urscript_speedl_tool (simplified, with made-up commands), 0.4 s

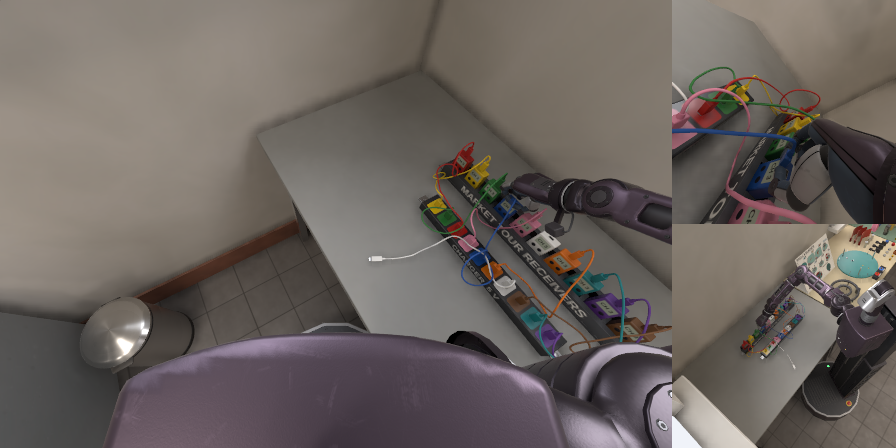R 412 543 332, 11 99 13, -50 -6 87, 2, tips 16 28 90, 16 49 91, 5 36 54, -8 35 49, -18 34 43. Base. Head 0 63. Camera 1432, 0 89 45, 100 0 0

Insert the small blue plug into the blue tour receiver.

speedl(in_tool([-0.015, 0.003, -0.041, 0.00, 0.00, 0.00]), a=5)
rq_move(255)
set_thumb([0.000, 0.000, 0.000])
set_index([0.000, 0.000, 0.000])
set_middle([0.000, 0.001, -0.003])
set_ring([0.000, 0.000, 0.000])
set_little([-0.001, 0.002, 0.000])
set_base([0.000, 0.000, 0.000])
set_head([0.00, 0.00])
